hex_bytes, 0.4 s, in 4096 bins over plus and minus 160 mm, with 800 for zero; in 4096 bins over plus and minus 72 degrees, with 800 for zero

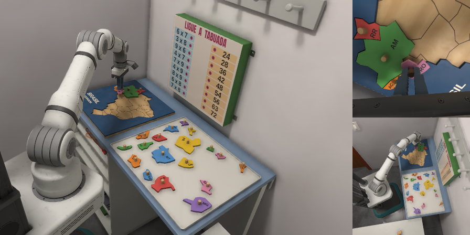R -226 754 1340, 0 100 0, -28 -1 -96, 10. Camera 1580, 6 57 82, 99 -10 0

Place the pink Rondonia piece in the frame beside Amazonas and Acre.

8018078F7800800800FF5
